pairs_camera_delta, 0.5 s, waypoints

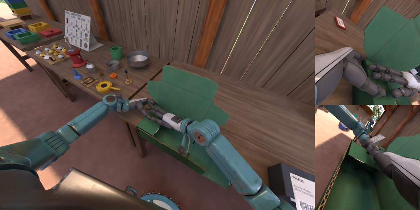R 29 109 578, -28 49 82, -58 -77 26, 30, tips 55 104 75, 27 144 97, 4 154 101. L -10 33 606, 82 53 -23, -52 50 -70, 69, tips 22 11 123, 15 -104 124, 6 -44 75. Base. Head 20 50. Camera 1333, 0 -65 -76

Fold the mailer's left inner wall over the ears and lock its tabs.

R: position x=+1 y=+3 z=+0 rotation rx=-1.6 ry=+0.7 rz=-0.7 grip=-4 thumb thumb_x=+1 thumb_y=+0 thumb_z=+0 index index_x=+0 index_y=+0 index_z=+0 middle middle_x=-1 middle_y=-8 middle_z=+9 | L: position x=-1 y=+4 z=+5 rotation rx=+1.1 ry=+0.2 rz=-0.3 grip=-15 thumb thumb_x=-13 thumb_y=-5 thumb_z=+0 index index_x=+0 index_y=-1 index_z=+0 middle middle_x=+0 middle_y=+0 middle_z=+0
